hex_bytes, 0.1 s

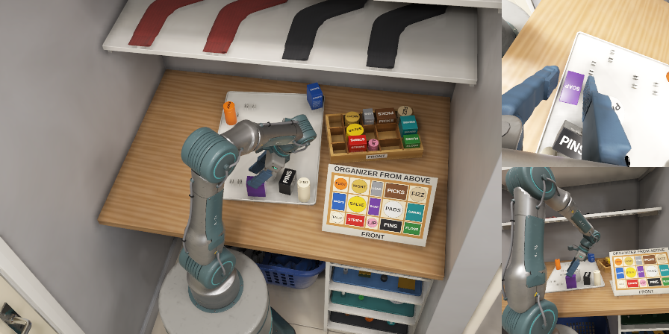R -117 1430 1078, -60 80 6, 11 0 99, 43. Base. Camera 1526, -7 79 61, 100 9 0

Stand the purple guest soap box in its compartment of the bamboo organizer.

7DC7F78327F980480C84B800800800
